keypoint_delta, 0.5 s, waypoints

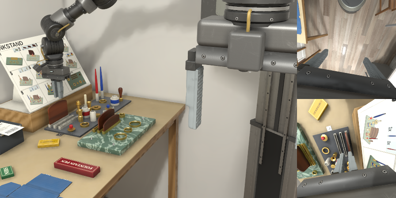R -383 464 1346, 1 100 0, -91 1 42, 12. L 109 165 358, 0 100 0, 89 1 -45, 110. Base. Camera 1398, 0 34 94, 100 1 0

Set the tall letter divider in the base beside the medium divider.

R491501503499499502499499502 L500500500 B500500500
